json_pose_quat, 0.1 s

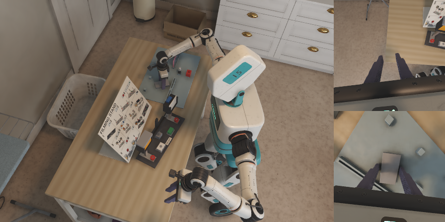R 374 -481 22, 0 0 -100, 17 -99 0, 62. L 429 428 380, 43 -8 -90, -20 -98 -1, 39. Base. Camera 507 923 1780, -7 -56 -83, -100 10 2
{"right": {"position": [0.374, -0.481, 0.022], "rotation": [0.001, -0.996, -0.084, 0.001], "gripper": 0.062}, "left": {"position": [0.429, 0.428, 0.380], "rotation": [0.020, 0.970, -0.100, 0.222], "gripper": 0.039}, "base": [0.000, 0.000, 0.000]}

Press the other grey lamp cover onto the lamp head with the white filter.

{"right": {"gripper": 0.022}, "left": {"position": [0.429, 0.428, 0.381]}}
